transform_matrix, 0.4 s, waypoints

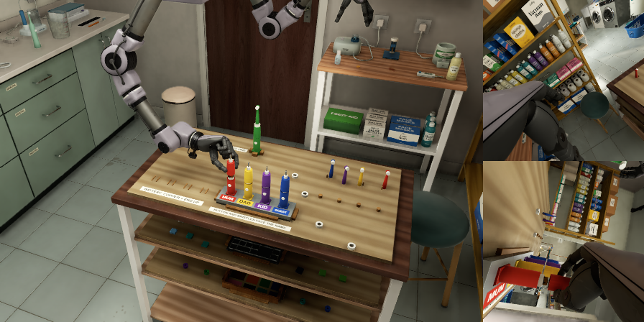R 262 -375 145, 68 -67 -30, 73 63 26, 11, tips 15 28 124, 22 64 125, 5 45 62, -12 43 55, -28 40 51. L 520 278 461, 0 0 -100, -100 0 0, 96, tips 15 12 123, 26 -105 124, 5 -106 125, -16 -106 122, -40 -102 103. Base. Camera 679 -1402 953, -28 77 -58, 94 35 0
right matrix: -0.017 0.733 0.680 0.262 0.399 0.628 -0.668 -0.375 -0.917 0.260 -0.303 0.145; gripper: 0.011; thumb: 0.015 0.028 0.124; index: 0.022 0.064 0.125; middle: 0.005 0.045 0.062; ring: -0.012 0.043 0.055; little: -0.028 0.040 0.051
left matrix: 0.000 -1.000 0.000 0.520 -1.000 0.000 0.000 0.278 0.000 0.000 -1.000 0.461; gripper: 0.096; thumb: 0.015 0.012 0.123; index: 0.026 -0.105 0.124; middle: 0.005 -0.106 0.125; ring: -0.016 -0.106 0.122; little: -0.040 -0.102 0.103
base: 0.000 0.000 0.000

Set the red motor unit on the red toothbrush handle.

right matrix: -0.018 0.734 0.679 0.262 0.400 0.627 -0.668 -0.375 -0.917 0.259 -0.304 0.133; gripper: 0.000; thumb: 0.020 0.053 0.116; index: 0.020 0.040 0.115
